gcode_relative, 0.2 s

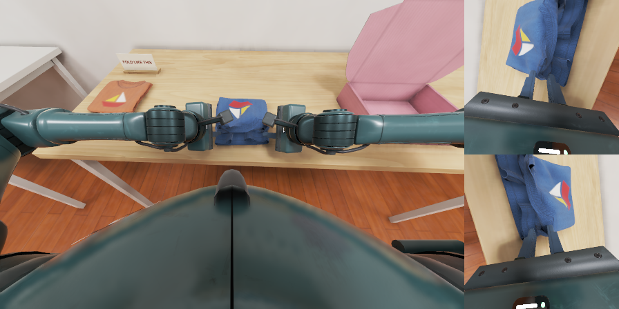R 433 -108 830, 67 34 -66, 70 -1 71, 24. L 436 47 832, 66 -33 -67, -71 0 -70, 24. Base. Head 0 55. Camera 101 0 1167, 57 0 -82, 0 -100 0

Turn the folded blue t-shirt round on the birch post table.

T1 G91 G1 X-6.9 Y-3.4 Z4.1 A0.1 B1.5 C0.1 S26.6
T2 G91 G1 X-7.0 Y4.4 Z4.1 A0.0 B1.6 C0.0 S24.1
